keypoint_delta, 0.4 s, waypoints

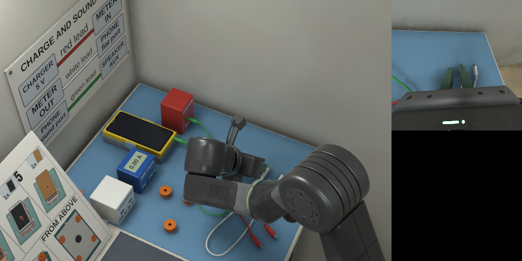R 144 1061 832, 56 71 43, 79 -29 -54, 17. Camera 1089, 0 75 66, 100 0 0

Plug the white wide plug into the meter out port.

R517505488499501500499501500
